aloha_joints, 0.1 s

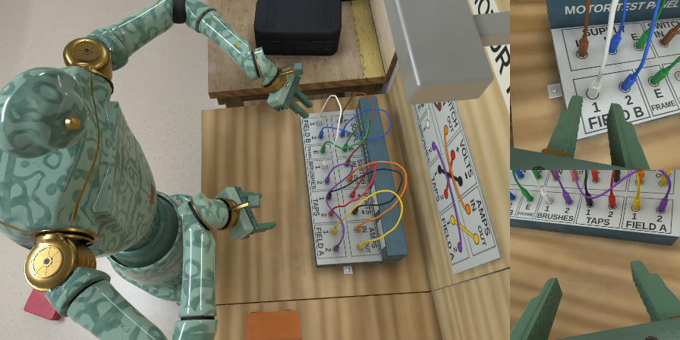R joints 99 46 -90 135 79 -90 99, 475 -111 194, 58 23 -78, 36 -93 -1, 70. L joints 79 53 -82 104 66 -54 51, 616 213 110, 63 -29 -72, -41 -91 0, 26. Torso joints 282. Base. Camera 513 -391 1109, -5 39 -92, 100 -6 -8
[1.382, 0.931, -1.423, 1.811, 1.153, -0.947, 0.887, 0.24, 1.727, 0.805, -1.578, 2.354, 1.377, -1.575, 1.732, 0.63, 0.282, 0.000, 0.000, 0.000]

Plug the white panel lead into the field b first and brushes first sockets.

[1.457, 1.039, -1.442, 1.992, 1.216, -1.044, 0.978, 0.24, 1.726, 0.804, -1.578, 2.354, 1.376, -1.575, 1.733, 0.63, 0.283, 0.000, 0.000, 0.000]
